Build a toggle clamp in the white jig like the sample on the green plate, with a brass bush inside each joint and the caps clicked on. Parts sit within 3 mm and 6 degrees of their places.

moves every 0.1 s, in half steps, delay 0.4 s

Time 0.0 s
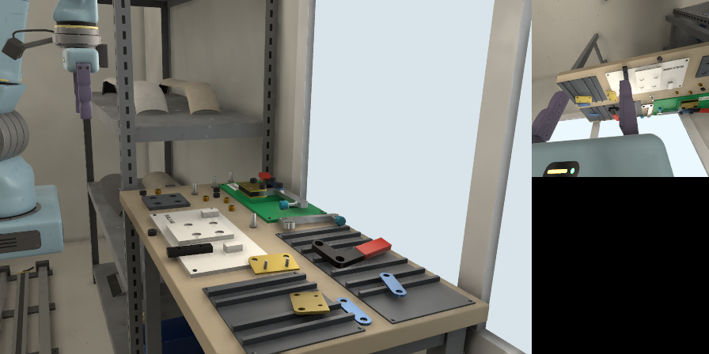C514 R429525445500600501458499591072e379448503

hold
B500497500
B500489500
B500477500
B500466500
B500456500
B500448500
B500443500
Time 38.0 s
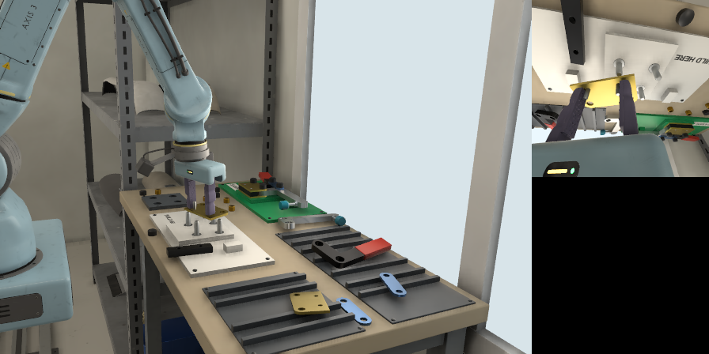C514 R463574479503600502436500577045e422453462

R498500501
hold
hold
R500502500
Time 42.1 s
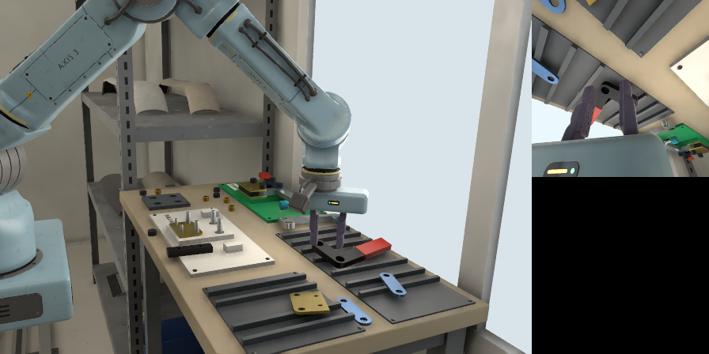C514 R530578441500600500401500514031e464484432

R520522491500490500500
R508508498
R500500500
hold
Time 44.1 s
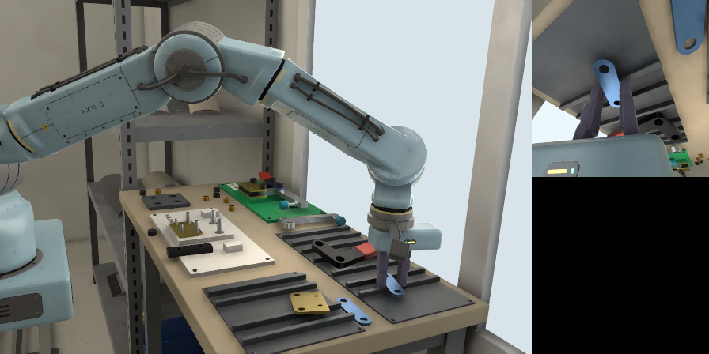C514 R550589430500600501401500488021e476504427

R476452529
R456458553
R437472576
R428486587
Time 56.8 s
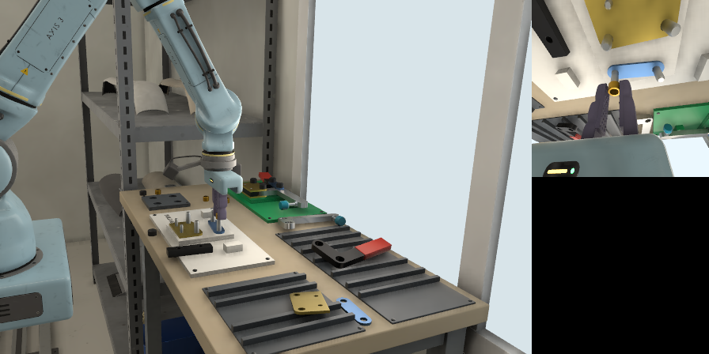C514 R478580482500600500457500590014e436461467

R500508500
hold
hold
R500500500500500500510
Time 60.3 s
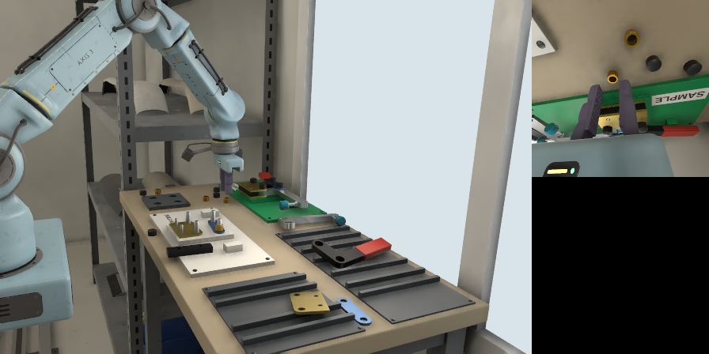C514 R475585548500600501458499591023e433479504

R502530499
R500522500
R500510500
hold
hold
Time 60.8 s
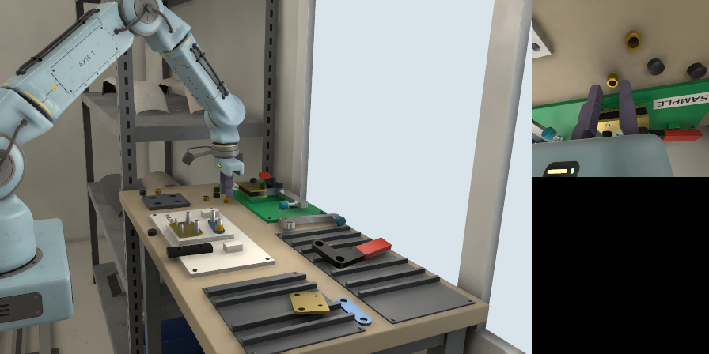C514 R476590548500600501458499591023e435482505

R500500500500500500476
hold
hold
hold
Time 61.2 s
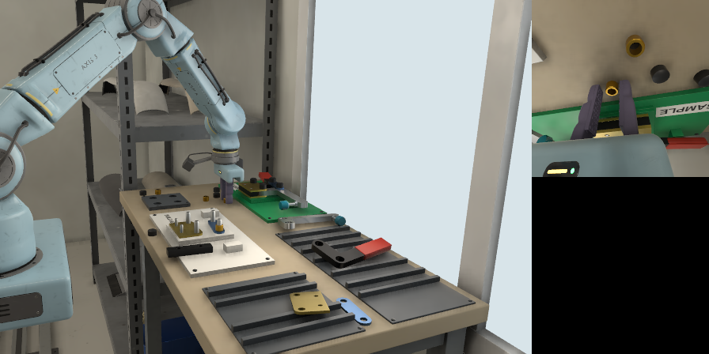C514 R476591548500600501458499591023e435483506

hold
hold
hold
hold
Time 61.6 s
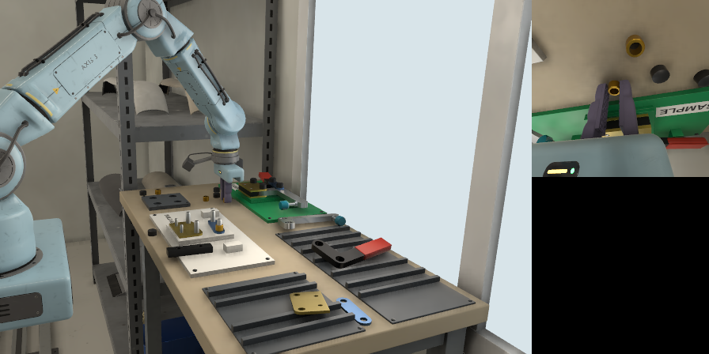C514 R476591548500600501458499591014e435483506

R501482496
R501462487
R499454455
R496456422
R496462398498500501500
R493470386
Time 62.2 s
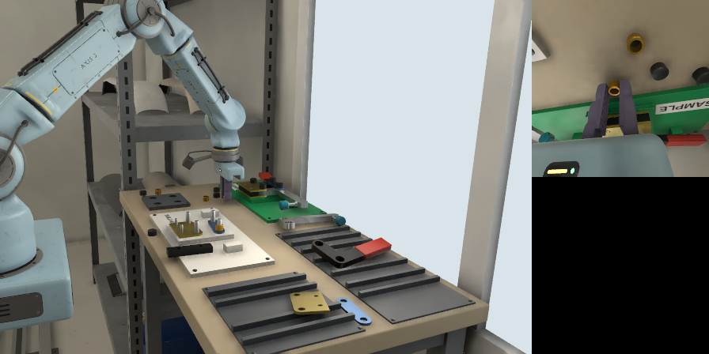C514 R476586546500600501457499590014e434480504

R494476380
R494478380
R495484384498500501500
R495492392
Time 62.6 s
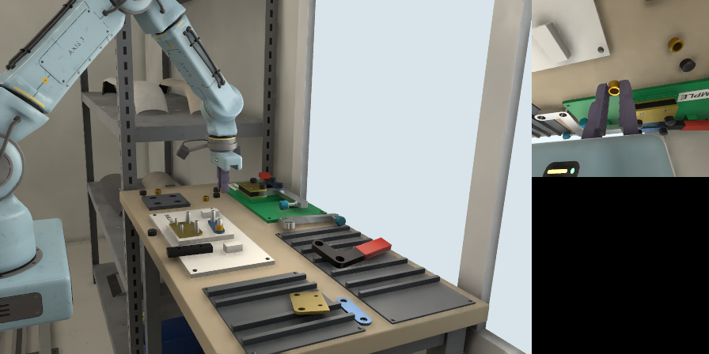C514 R475579527500600501457499590014e432469490

R497508418
R498520453
R500518484
hold
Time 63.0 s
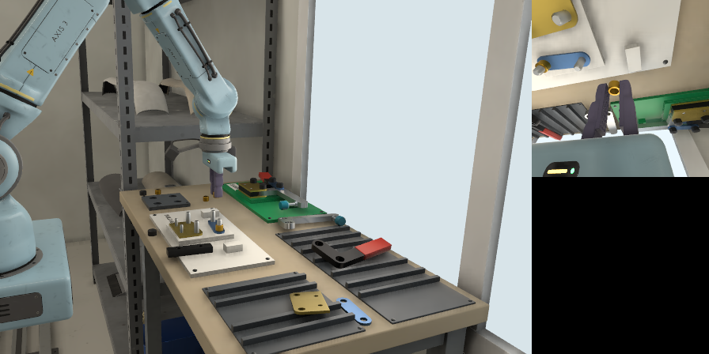C514 R473575499500600500457500590014e430461476

hold
hold
R500506500
R499512498
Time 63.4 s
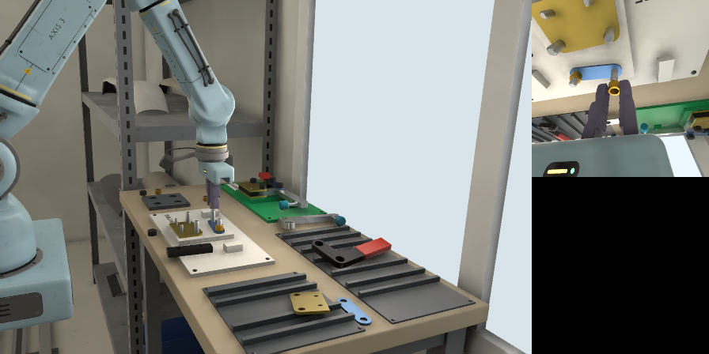C514 R473578496500600500457500590014e432461474

R500516500
R500520500
R500526500
R500526500
R500516500
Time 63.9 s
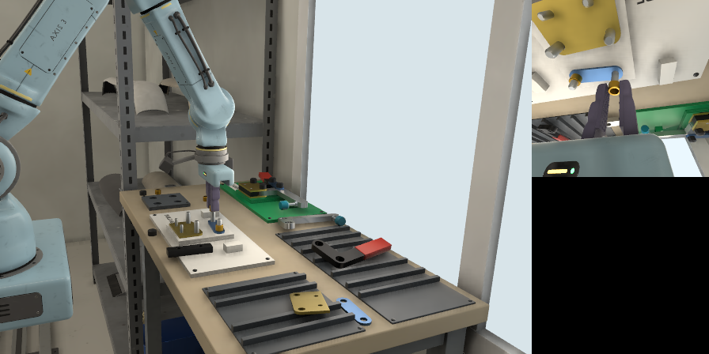C514 R473580495500600500457500590014e433462474

R500506500
hold
hold
R500500500500500500510
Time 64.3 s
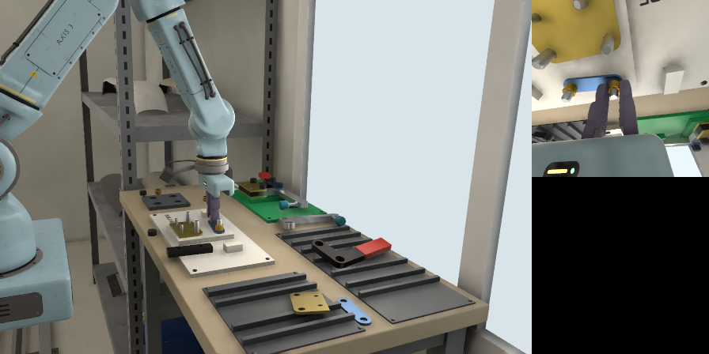C514 R473585495500600500457500590014e436464476

R500500500500500500509
hold
hold
hold
hold
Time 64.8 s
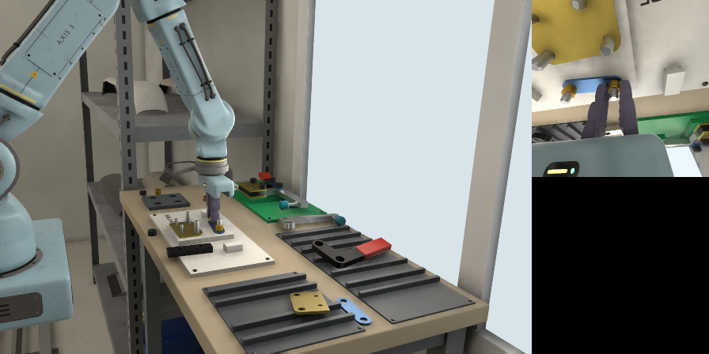C514 R473585495500600500457500590022e436464476

R499484502
R496468509
R491462537
R487468569
R481482602
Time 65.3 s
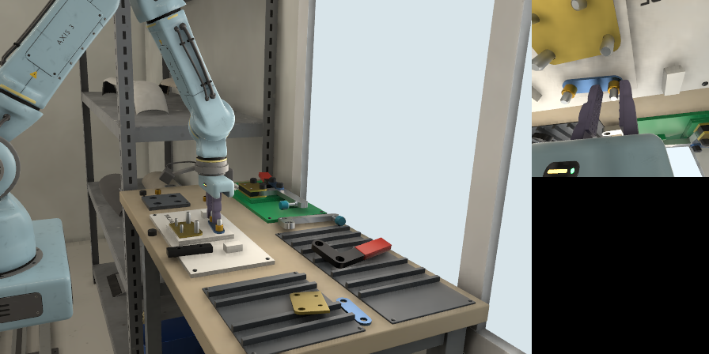C514 R473584496500600500457500590023e435464476

R476494622
R472504631502500499500
R472506631
R473512629
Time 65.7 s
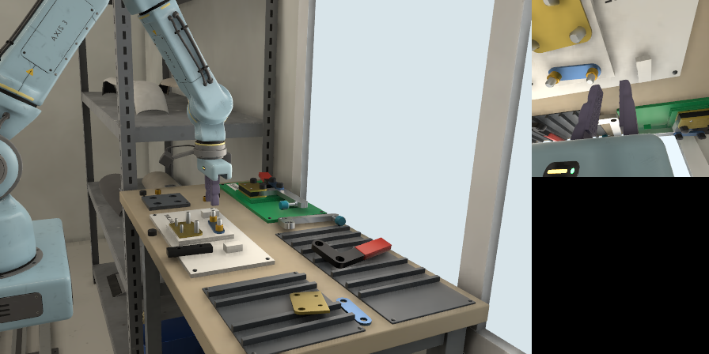C514 R470577513500600500457500590023e429462481

R476520624
R482528589
R488532551502500501500
R495522522
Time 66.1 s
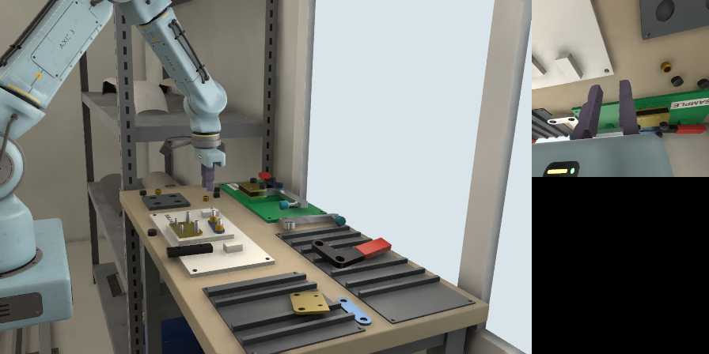C514 R465579537500600500457500590023e426469496

hold
hold
hold
hold
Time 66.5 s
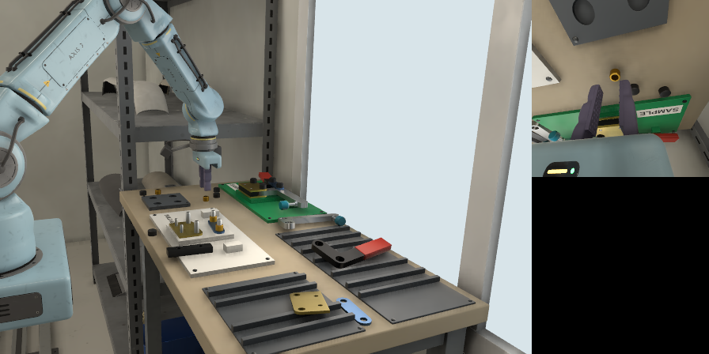C514 R462585551499600501457499590023e426476505

hold
R502512499
R504524499
R504532499
R501530498
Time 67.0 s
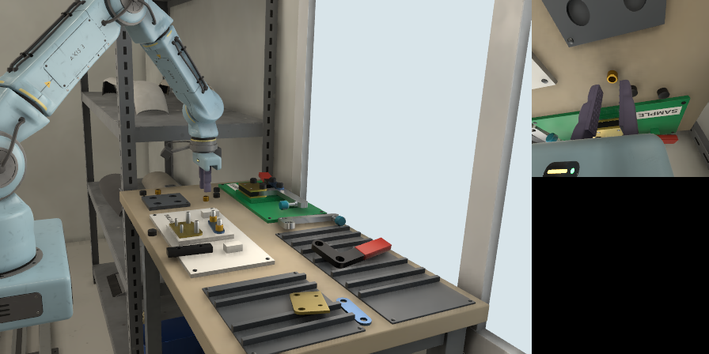C514 R462584551500600501457499590023e426476505

R501518498
hold
R500500500
R500500500500500500477
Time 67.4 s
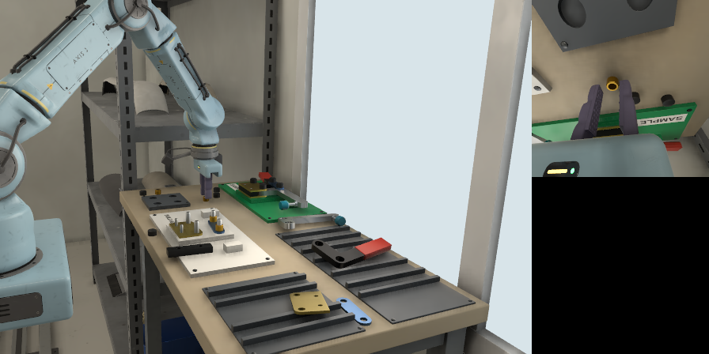C514 R462590551500600501457499590023e428479507

hold
R500500500
hold
hold
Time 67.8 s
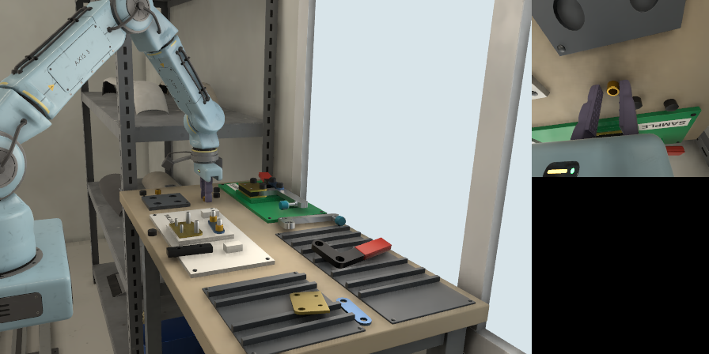C514 R463591550500600501457499590022e428480507

hold
R499480496
R500460485
R503452448
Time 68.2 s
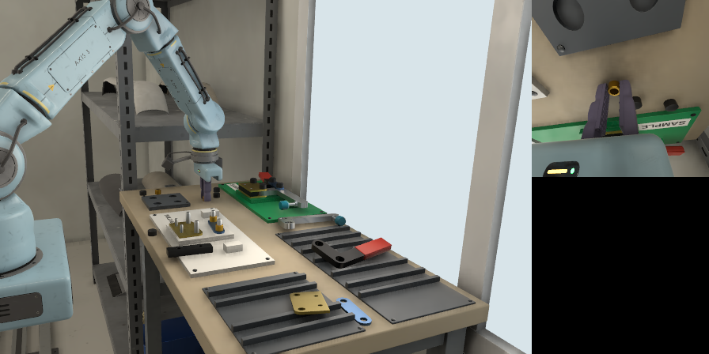C514 R463591550500600501457499590014e428480507

R507460409
R509468384498500501500
R507476376
R508480372
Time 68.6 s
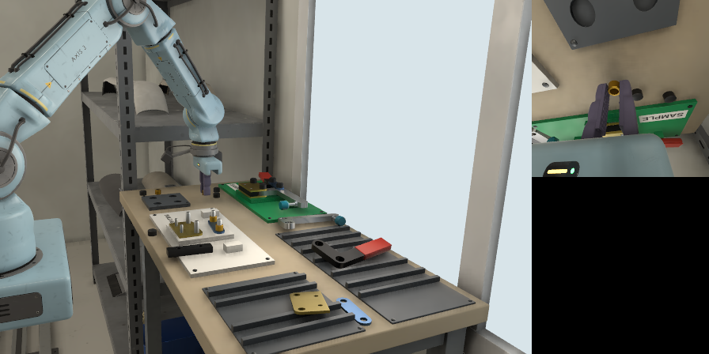C514 R463584546500600501457499590014e427474502

R508482372
R510482369
R509484367498500501500
R509488374
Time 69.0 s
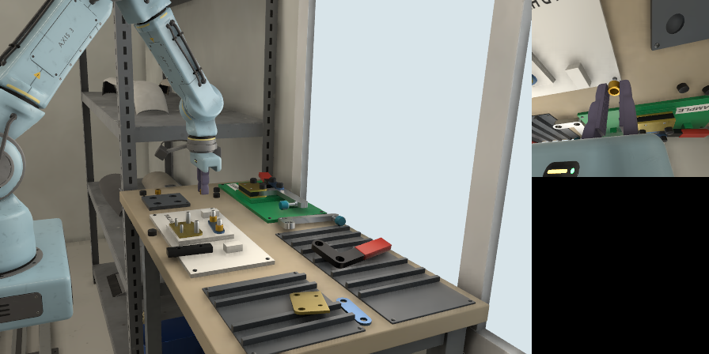C514 R465579520500600501457499590014e427463486

R508496380
R504512412
R503524448
R502518477
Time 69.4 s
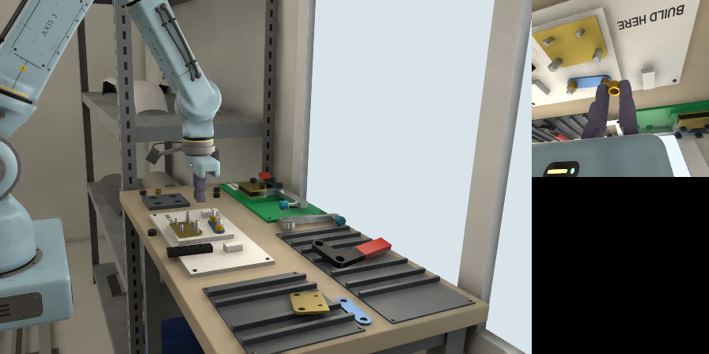C514 R467575491499600501457499590014e426457470

R500506494
hold
hold
R501504502
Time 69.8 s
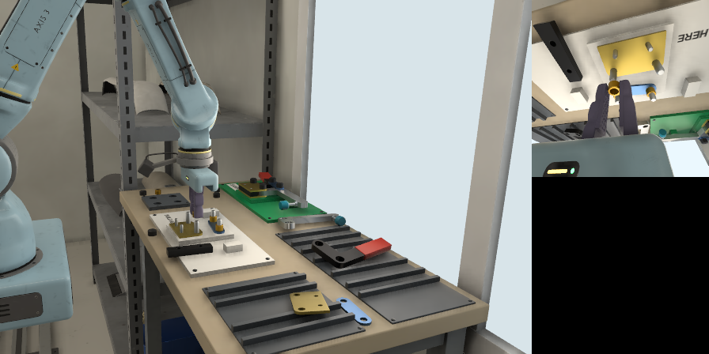C514 R467578478499600500457499590014e429457464

R501510502
R501518502
R500522500
R500526500
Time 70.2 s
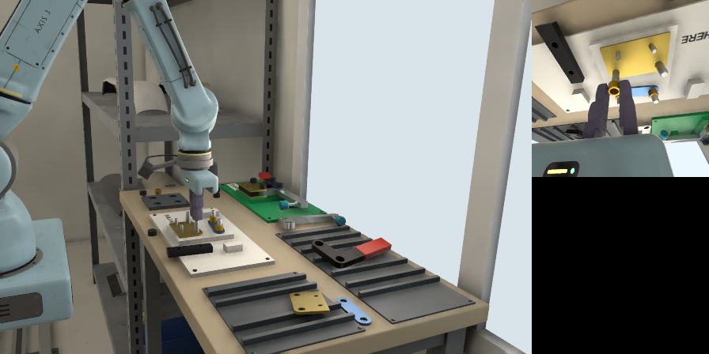C514 R467579478499600500457500590014e430457464

R500526500
R500518500
R500506500499500498500
hold
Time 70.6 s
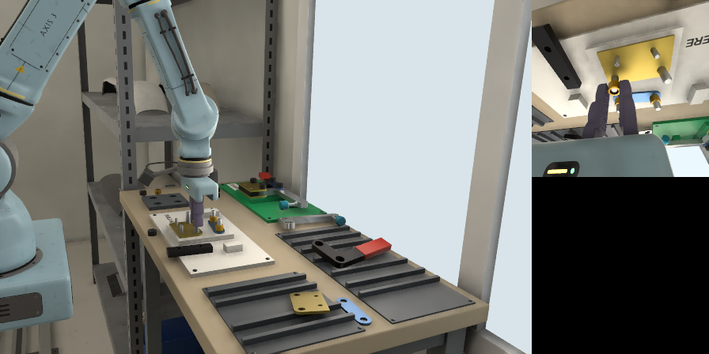C514 R467584478499600500457500590014e434459465

hold
R500500500
R500500500500500500510
R500500500500500500509
